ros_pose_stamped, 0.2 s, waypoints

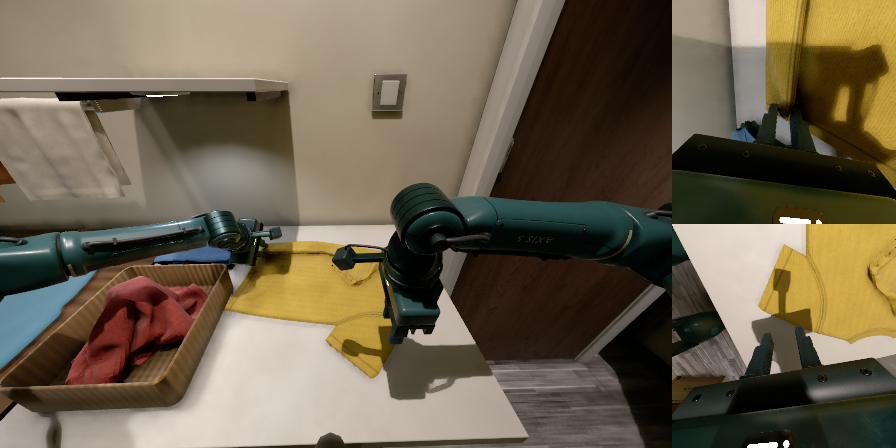R 342 -98 99, 9 1 -100, 100 1 9, 32. L 636 200 26, 65 -10 -76, -75 11 -65, 18. Base. Head -1 31. Camera 119 -2 426, 85 -2 -52, -2 -100 0
right_pose: {position: {x: 0.3420, y: -0.0983, z: 0.0990}, orientation: {x: 0.704, y: 0.709, z: 0.033, w: 0.028}}
right_gripper: {position: 0.0316}
left_pose: {position: {x: 0.6358, y: 0.1997, z: 0.0260}, orientation: {x: -0.611, y: 0.711, z: -0.264, w: 0.229}}
left_gripper: {position: 0.0185}
base: {forward: 0.0000, left: 0.0000, turn_left: 0.000}
head: {pan: -0.020, tilt: 0.548}

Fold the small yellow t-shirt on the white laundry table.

right_pose: {position: {x: 0.3421, y: -0.0973, z: 0.0970}, orientation: {x: 0.703, y: 0.710, z: 0.033, w: 0.028}}
left_pose: {position: {x: 0.6340, y: 0.1987, z: 0.0321}, orientation: {x: -0.611, y: 0.712, z: -0.262, w: 0.227}}
base: {forward: -0.0004, left: 0.0000, turn_left: 0.000}
